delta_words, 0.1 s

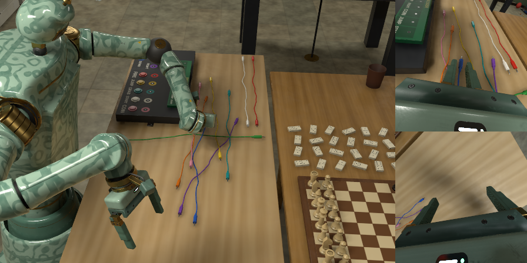R -116 838 744, 31 94 -15, -47 1 -89, 110. L 38 1036 1456, 25 50 83, 96 -1 -28, 21. Base. Camera 1840, 0 60 80, 100 -1 0

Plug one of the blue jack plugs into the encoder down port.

R right 0 L right 2 down 4 away 3 tipaway 0 B500500500
